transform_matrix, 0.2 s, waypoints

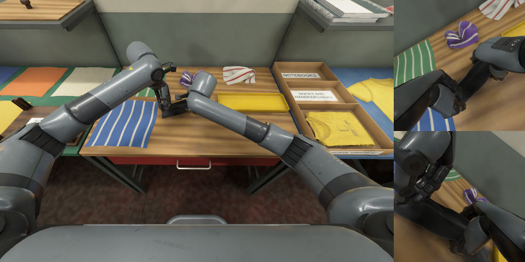R 623 18 798, 0 3 -100, 98 19 0, 44, tips 17 18 123, 26 78 124, 6 78 124, -15 75 122. L 574 126 844, -45 -15 -88, -89 -6 46, 3, tips 17 -37 123, 24 -57 124, 6 -57 124, -14 -57 121. Base. Head 0 55. Camera 122 0 1304, 57 0 -82, 0 -100 0
right matrix: -0.194 0.981 0.000 0.623 0.981 0.194 0.025 0.018 0.025 0.005 -1.000 0.798; gripper: 0.044; thumb: 0.017 0.018 0.123; index: 0.026 0.078 0.124; middle: 0.006 0.078 0.124; ring: -0.015 0.075 0.122
left matrix: 0.122 -0.886 -0.448 0.574 -0.986 -0.058 -0.154 0.126 0.111 0.461 -0.881 0.844; gripper: 0.003; thumb: 0.017 -0.037 0.123; index: 0.024 -0.057 0.124; middle: 0.006 -0.057 0.124; ring: -0.014 -0.057 0.121
base: 0.000 0.000 0.000
head: -0.001 0.959

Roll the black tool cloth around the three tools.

right matrix: -0.194 0.981 -0.001 0.622 0.981 0.194 0.025 0.018 0.025 0.004 -1.000 0.798; gripper: 0.029; thumb: 0.018 0.027 0.122; index: 0.026 0.072 0.124; middle: 0.006 0.073 0.124; ring: -0.015 0.072 0.121
